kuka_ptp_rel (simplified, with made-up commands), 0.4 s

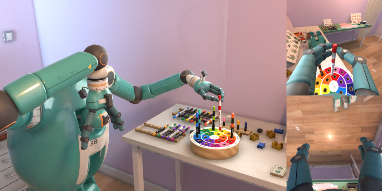R joints 108 78 -60 129 122 -99 0, 303 -189 334, 0 -1 -100, 18 98 -1, 126, tips 0 -75 146, 12 74 147, -12 74 147. L joints 5 55 29 101 109 -53 40, 495 438 256, 81 -55 -20, -57 -82 -4, 8, tips 0 13 145, 12 -11 147, -12 -12 146. Torso joints 476. Base. Camera 829 -924 764, -44 84 -33, 89 45 -5

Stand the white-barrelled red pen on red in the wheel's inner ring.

L: PTP_REL {A1 0.59, A2 -3.38, A3 -2.20, A4 -1.24, A5 -0.04, A6 0.87, A7 -2.31}
L: GRIP(0.0)
